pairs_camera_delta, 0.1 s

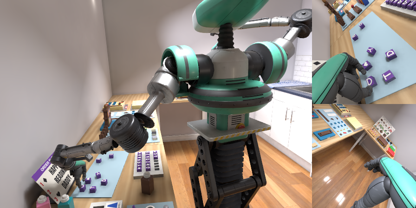R 384 -267 1257, 5 97 25, -30 -22 93, 96, tips 15 -12 123, 21 106 124, 4 106 125, -13 107 122, -28 104 102. L -339 356 903, 5 97 25, -1 25 -97, 18, tips 15 -23 124, 16 -70 125, 7 -43 74, -10 -41 66, -21 -39 59. Base. Camera 606, -5 -97 -25

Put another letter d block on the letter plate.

R: position x=+0 y=+0 z=+0 | L: position x=+1 y=+13 z=+3 thumb thumb_x=+0 thumb_y=+0 thumb_z=+0 index index_x=+0 index_y=+0 index_z=+0 middle middle_x=+0 middle_y=+0 middle_z=+0 ring ring_x=+0 ring_y=+0 ring_z=+0 little little_x=-1 little_y=+0 little_z=+0 | base forward=+0 left=+0 turn_left=+0.0
